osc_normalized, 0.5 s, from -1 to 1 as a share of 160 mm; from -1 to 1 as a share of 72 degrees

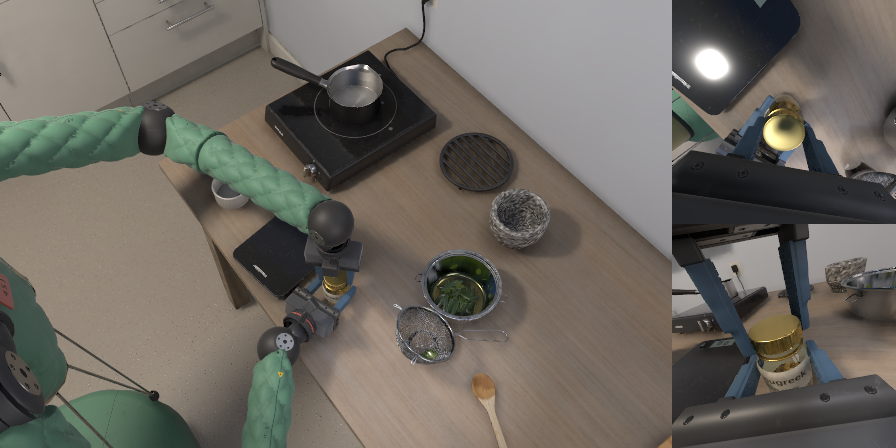R 703 -179 42, 93 32 -20, 33 -94 0, 60. L 698 -180 87, 0 0 -100, 69 -72 0, 51. Camera 317 -824 1450, 28 46 -84, 82 -58 -4

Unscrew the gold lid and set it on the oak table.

[0.000, 0.000, 0.000, 0.000, 0.000, 0.000, 0.08, -0.006, 0.000, 0.018, -0.002, 0.005, 0.244, 0.25]
